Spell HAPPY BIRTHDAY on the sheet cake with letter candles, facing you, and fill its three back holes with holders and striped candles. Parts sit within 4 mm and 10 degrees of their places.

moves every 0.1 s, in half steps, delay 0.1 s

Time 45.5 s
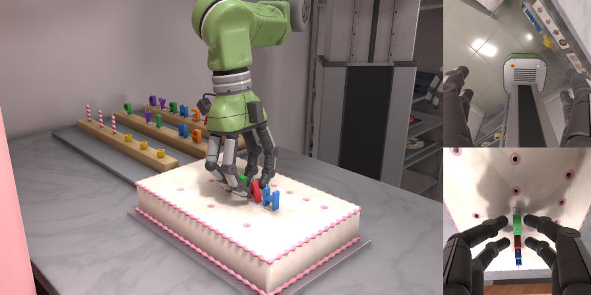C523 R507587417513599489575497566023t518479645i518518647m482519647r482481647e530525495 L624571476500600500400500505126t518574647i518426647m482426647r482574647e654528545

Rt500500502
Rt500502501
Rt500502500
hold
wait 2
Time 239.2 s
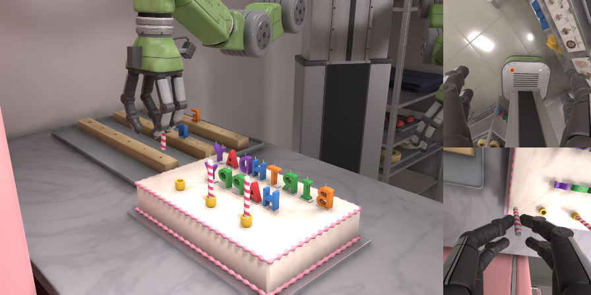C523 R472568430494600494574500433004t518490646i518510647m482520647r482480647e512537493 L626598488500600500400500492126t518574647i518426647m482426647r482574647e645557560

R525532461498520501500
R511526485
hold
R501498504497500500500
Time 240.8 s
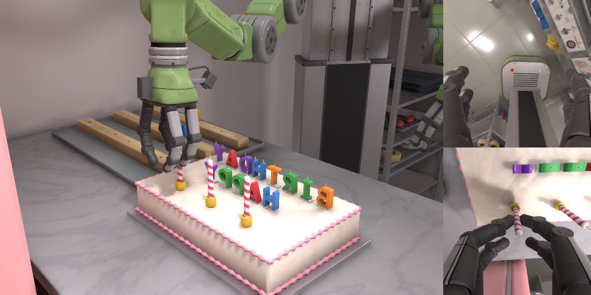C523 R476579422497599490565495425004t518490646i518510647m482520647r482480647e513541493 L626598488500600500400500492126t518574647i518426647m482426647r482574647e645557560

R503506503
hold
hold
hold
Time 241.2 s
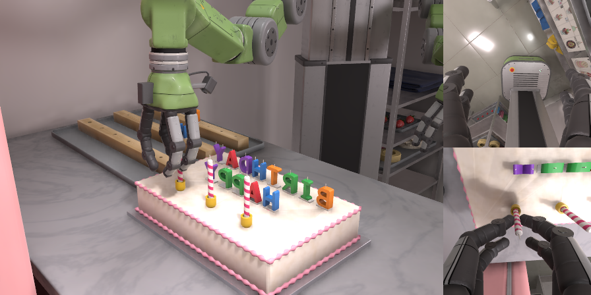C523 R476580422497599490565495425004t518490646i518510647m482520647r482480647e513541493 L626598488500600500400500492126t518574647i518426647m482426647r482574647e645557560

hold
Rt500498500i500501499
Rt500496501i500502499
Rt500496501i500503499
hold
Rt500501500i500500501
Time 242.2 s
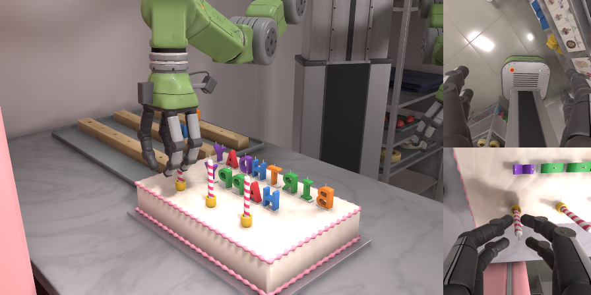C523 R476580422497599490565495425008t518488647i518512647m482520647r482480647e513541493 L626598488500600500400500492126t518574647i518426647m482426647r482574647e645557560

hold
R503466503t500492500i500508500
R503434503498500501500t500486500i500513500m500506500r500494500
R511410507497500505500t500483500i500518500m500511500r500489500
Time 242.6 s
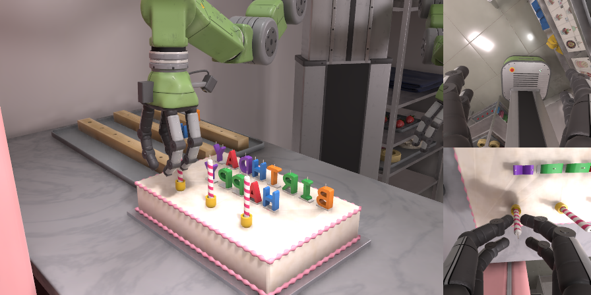C523 R476576422497599490565494425016t518484647i518515647m482520647r482480647e513539492 L626598488500600500400500492126t518574647i518426647m482426647r482574647e645557560

R525406511496500508500t500483500i500518500m500516500r500484500
R552428519495500509500t500483500i500519500m500518500r500482500
R580462528493500511500t500482500i500519500m500518500r500482500
R599482535495500512500t500482500i500519500m500518500r500482500
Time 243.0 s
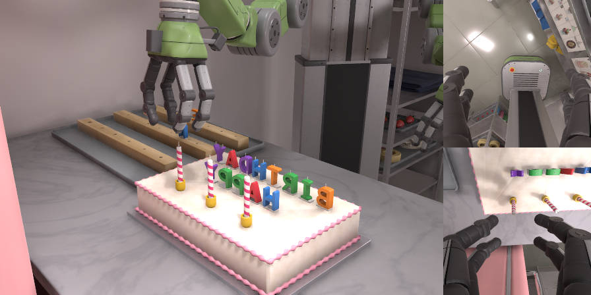C523 R483560425491598485566495425060t518462647i518538647m482538647r482462647e520538495 L626598488500600500400500492126t518574647i518426647m482426647r482574647e645557560

R607486539495500512500t500483499i500518499m500517499r500483499
R608488540493500514500
R608490540493500514500m500507500r500493500
R610490539495502512500i500502500m500503500r500497500
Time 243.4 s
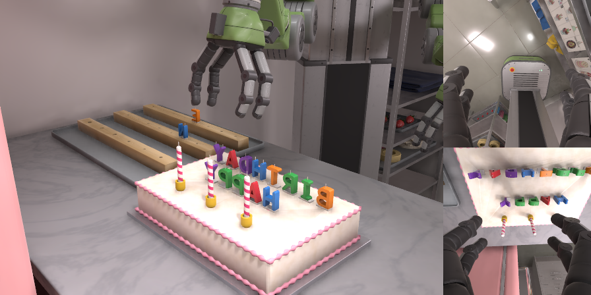C523 R505557433481596479566497425098t518443646i518557647m482556646r482444646e536543507 L626598489500600500400500492126t518574647i518426647m482426647r482574647e645557560

R609490538496502514500
R595490533496500511500
R577492527496500508500
R546496519497500505500
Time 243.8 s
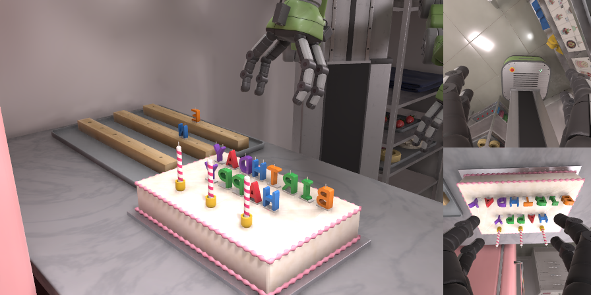C523 R525555440472593475566499425100t518442646i518558647m482558647r482442647e547545517 L626598489500600500400500492126t518574647i518426647m482426647r482574647e645557560

R520500509
hold
Re500472513
Re500474513
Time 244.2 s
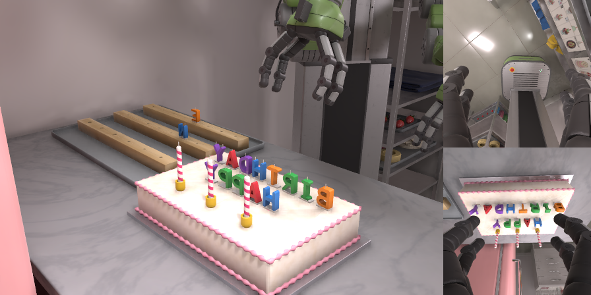C523 R529555442470592474566500424100t518442646i518558647m482558647r482442647e548545518 L626598489500600500400500492126t518574647i518426647m482426647r482574647e645557560

Re500474513
hold
hold
hold
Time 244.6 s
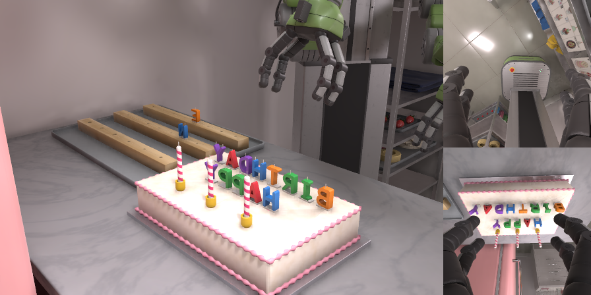C523 R529555442470592474566500424100t518442646i518558647m482558647r482442647e548545518 L626598489500600500400500492126t518574647i518426647m482426647r482574647e645557560

hold
hold
hold
hold
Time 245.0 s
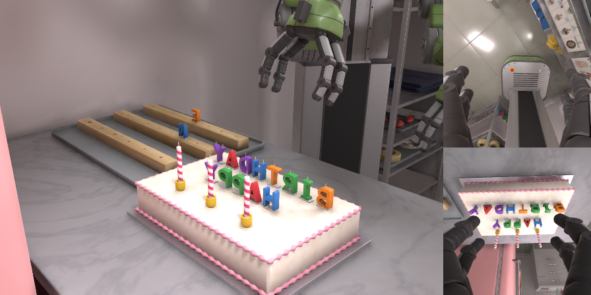C523 R529555442470592474566500424100t518442646i518558647m482558647r482442647e548545518 L626598488500600500400500492126t518574647i518426647m482426647r482574647e645557560

hold
hold
hold
hold
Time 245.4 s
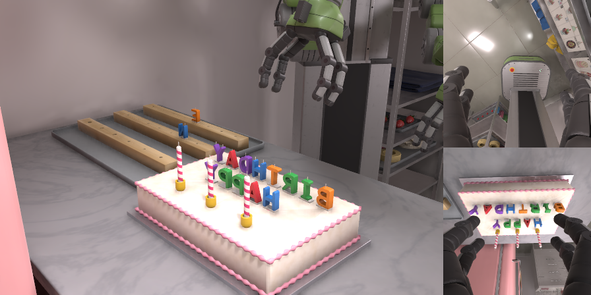C523 R529555442470592474566500424100t518442646i518558647m482558647r482442647e548545518 L626598489500600500400500492126t518574647i518426647m482426647r482574647e645557560

done
